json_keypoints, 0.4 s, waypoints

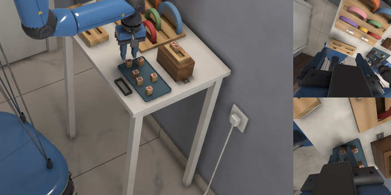R 427 -304 52, 0 0 -100, 88 -48 0, 29. L 530 -41 255, 0 0 -100, 0 -100 0, 94. Base. Camera -508 -1109 1243, 53 39 -75, 68 -73 9
{"right": {"points": [427.8, -304.3, 171.6, 405.8, -292.6, 51.7, 448.6, -315.8, 51.5]}, "left": {"points": [530.3, -41.0, 374.9, 530.2, -98.0, 254.9, 530.2, 16.0, 254.9]}, "base": [0.0, 0.0, 0.000]}

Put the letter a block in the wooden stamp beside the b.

{"right": {"points": [426.1, -307.1, 151.9, 404.2, -295.5, 31.9, 447.0, -318.7, 31.8]}, "left": {"points": [530.4, -41.2, 374.9, 530.4, -98.2, 254.9, 530.4, 15.8, 254.9]}, "base": [0.1, 0.0, 0.000]}
